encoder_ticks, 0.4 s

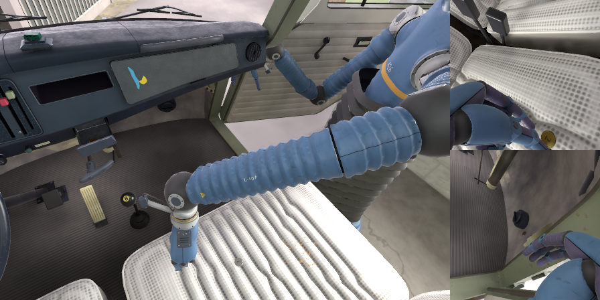R joints 24 7 -23 116 1 -101 24, 664 -82 -6, 0 0 -100, 100 0 0, 116, tips 15 -27 139, 23 111 142, 6 111 142, -11 111 137. L joints -53 124 11 72 103 -63 113, 674 834 33, 8 -22 -97, 34 -91 24, 10, tips 17 -23 144, 15 -62 143, 6 -35 80, -9 -32 70. Torso joints 425. Camera 552 1073 752, 10 -66 -74, -96 -25 9
2315,2126,1785,3373,2056,902,2324,116,15,-27,139,23,111,142,6,111,142,-11,111,137,1448,3457,2177,2865,3225,1331,3333,10,17,-23,144,15,-62,143,6,-35,80,-9,-32,70,425

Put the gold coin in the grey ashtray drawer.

2315,2126,1785,3373,2056,902,2324,116,15,-27,139,23,111,142,6,111,142,-11,111,137,1431,3459,2182,2858,3232,1333,3347,7,16,-20,142,15,-62,143,6,-35,82,-9,-32,69,425
